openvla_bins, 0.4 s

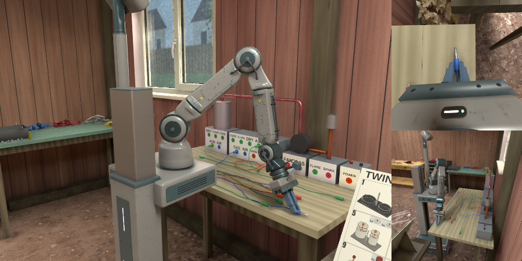R 361 285 1109, 36 91 -19, -71 14 -69, 12. Base. Camera 522, -2 -98 -19

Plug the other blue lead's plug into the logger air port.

119 75 151 128 106 123 18 128 128 128
